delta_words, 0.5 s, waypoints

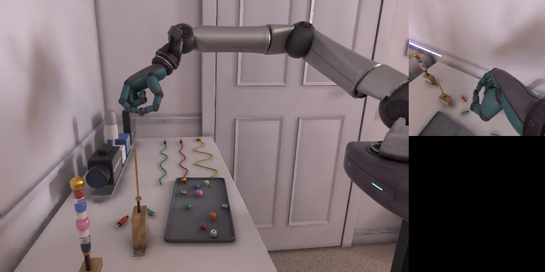R -152 141 656, 7 91 -42, -98 0 -17, 3, tips 18 33 107, 18 58 108, 6 45 63, -10 43 56, -22 42 51. Base. Camera 401, 0 28 96, 100 0 0

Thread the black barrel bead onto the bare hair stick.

R right 0 close 3t500505498i501492496m500500500r500499499l500500500 B499518500
